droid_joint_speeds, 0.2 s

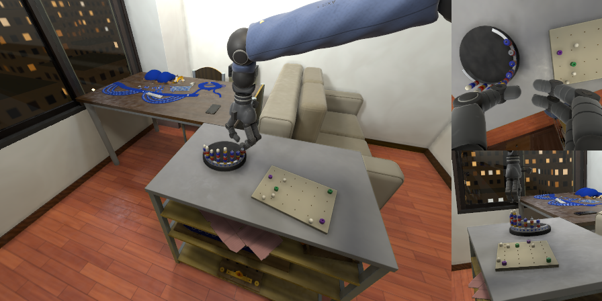R joints 120 16 -116 99 -69 25 -57, 764 2 180, 1 -1 -100, -68 -74 0, 19, tips 0 -21 159, 15 20 161, -15 20 161. Torso joints 555. Base. Camera 143 5 623, 78 7 -62, 9 -100 0

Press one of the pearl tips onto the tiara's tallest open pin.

[0.00, 0.00, 0.00, 0.00, 0.00, 0.00, 0.00, 0.48, 0.000, -0.186, 0.079, 0.000, 0.175, 0.076, 0.000, 0.176, 0.079, 0.000, 0.000, 0.000, 0.00]
